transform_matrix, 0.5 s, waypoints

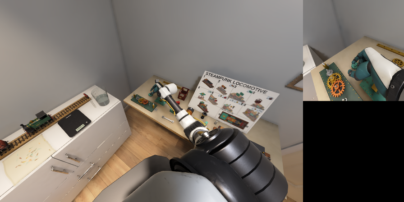R 583 -406 83, 44 50 -74, 76 -65 1, 12, tips 15 28 124, 15 66 126, 6 43 74, -10 40 65, -22 39 59. Base. Head -34 48. Camera 57 -50 677, 55 -38 -75, -57 -82 0
matrix: 0.472 0.763 0.442 0.583 0.573 -0.647 0.504 -0.406 0.670 0.015 -0.742 0.083; gripper: 0.012; thumb: 0.015 0.028 0.124; index: 0.015 0.066 0.126; middle: 0.006 0.043 0.074; ring: -0.010 0.040 0.065; little: -0.022 0.039 0.059
base: 0.000 0.000 0.000
head: -0.601 0.837

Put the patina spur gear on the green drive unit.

matrix: 0.497 0.765 0.409 0.602 0.587 -0.643 0.491 -0.456 0.639 -0.004 -0.769 0.059; thumb: 0.015 0.027 0.124; middle: 0.006 0.044 0.074; ring: -0.010 0.040 0.066; little: -0.021 0.039 0.058
